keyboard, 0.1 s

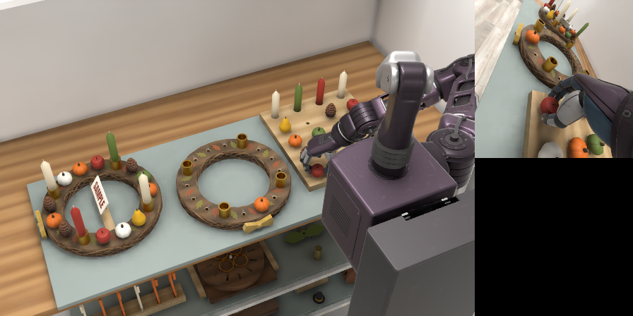R 193 1155 1072, -1 100 0, -99 -1 12, 29, tips 13 17 104, 20 59 105, 5 58 105, -8 34 55, -18 33 50. Base. Camera 2074, -1 72 69, 100 1 0

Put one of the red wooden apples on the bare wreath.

> r3 x17 thumb 0 2 -1 index 0 -1 -1 middle 0 -1 -1 little 0 0 -1
